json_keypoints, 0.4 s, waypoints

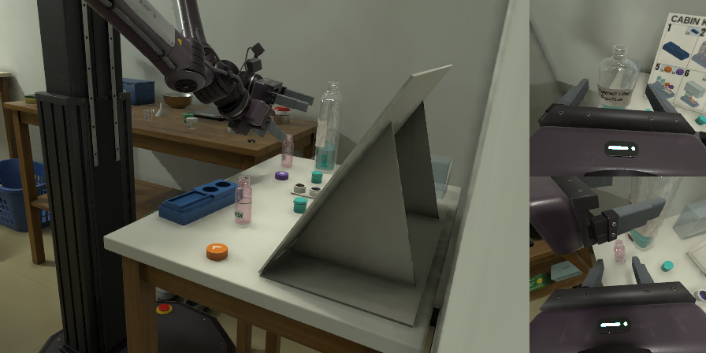R 241 213 88, 20 80 -57, 97 -24 0, 52. L 283 297 154, 93 30 -21, 31 -95 0, 105. Base. Camera 691 -599 289, -47 83 -31, 86 51 5
{"right": {"points": [216.7, 117.6, 156.4, 206.1, 221.7, 87.7, 275.5, 204.3, 88.0]}, "left": {"points": [171.7, 260.6, 178.9, 302.7, 237.3, 154.3, 264.1, 356.2, 153.7]}, "base": [0.0, 0.0, 0.000]}

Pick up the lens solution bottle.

{"right": {"points": [217.8, 118.0, 155.9, 207.2, 222.2, 87.3, 276.6, 204.8, 87.5]}, "left": {"points": [205.7, 271.9, 170.6, 335.7, 251.5, 145.7, 298.9, 364.6, 145.3]}, "base": [-0.1, 0.0, 0.000]}
